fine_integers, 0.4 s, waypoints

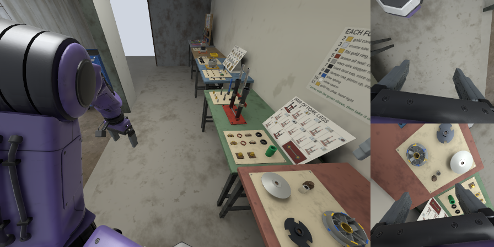R 514 -414 315, 0 0 -100, 0 100 0, 94. L 402 429 175, 0 0 -100, 0 100 0, 94. Base. Head 21 41. Camera 131 30 621, 71 27 -65, 35 -94 0
51395,-41371,31547,-24,-31397,-6,9400,40194,42908,17536,-4,-31395,-5,9400,0,0,0,3624,7115

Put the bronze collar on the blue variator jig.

51246,-41356,31628,-30,-31418,-11,9400,40050,42902,17600,-8,-31419,-10,9400,3382,0,-12,3625,7116
